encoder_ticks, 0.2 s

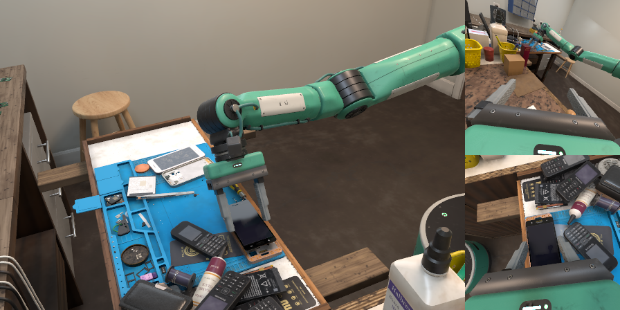R joints 71 49 -24 34 -108 92 -69, 730 -652 38, 40 39 -83, 70 -71 0, 63. L joints 52 23 -29 96 -76 73 -32, 615 21 164, -3 -97 -25, -99 -1 15, 110. Torso joints 414. Camera 1285 -413 572, -76 -36 -54, -39 92 -6
2853,2601,1771,2433,814,3100,1260,63,2637,2308,1717,3136,1182,2874,1681,110,414

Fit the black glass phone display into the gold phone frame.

2843,2595,1770,2442,817,3090,1269,52,2637,2308,1717,3136,1181,2874,1681,110,414
